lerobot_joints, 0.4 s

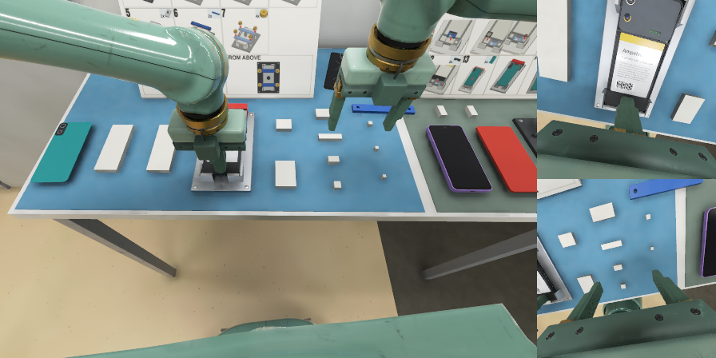R joints 112 48 -98 116 -117 105 -139, 461 -197 934, -1 0 -100, -11 -99 0, 86. L joints 117 18 -116 108 120 -78 100, 449 55 862, 0 0 -100, -11 -99 0, 0. Torso joints 240. Base. Camera 176 -8 1257, 51 -5 -86, -11 -99 0
{"right_j1.pos": 112.4, "right_j2.pos": 47.6, "right_j3.pos": -97.5, "right_j4.pos": 115.7, "right_j5.pos": -116.6, "right_j6.pos": 105.2, "right_j7.pos": -139.4, "right_grip.pos": 78, "left_j1.pos": 117.4, "left_j2.pos": 18.5, "left_j3.pos": -116.1, "left_j4.pos": 107.7, "left_j5.pos": 120.2, "left_j6.pos": -77.8, "left_j7.pos": 99.8, "left_grip.pos": 0, "t1.pos": 239.5, "forward.pos": 0.0, "left.pos": 0.0, "turn_left.pos": 0.0}

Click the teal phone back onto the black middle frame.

{"right_j1.pos": 112.4, "right_j2.pos": 47.6, "right_j3.pos": -97.6, "right_j4.pos": 115.5, "right_j5.pos": -116.6, "right_j6.pos": 105.2, "right_j7.pos": -139.6, "right_grip.pos": 78, "left_j1.pos": 116.8, "left_j2.pos": 18.0, "left_j3.pos": -116.0, "left_j4.pos": 106.1, "left_j5.pos": 120.8, "left_j6.pos": -78.1, "left_j7.pos": 98.7, "left_grip.pos": 0, "t1.pos": 239.4, "forward.pos": 0.1, "left.pos": 0.0, "turn_left.pos": 0.0}
